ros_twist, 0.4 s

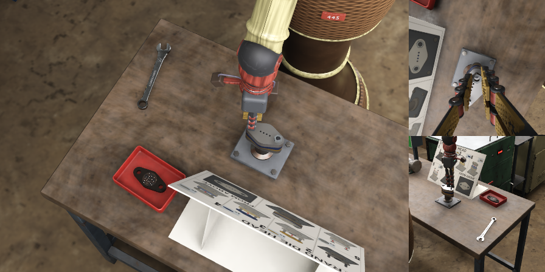R 538 -173 149, -1 0 -100, -100 -2 1, 16. Camera 1139 -166 1356, -41 -8 -91, -15 99 -2

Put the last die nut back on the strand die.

twist: {linear: {x: 0.000, y: 0.002, z: -0.005}, angular: {x: 0.00, y: 0.01, z: 0.06}}
gripper: {position: 0.008}
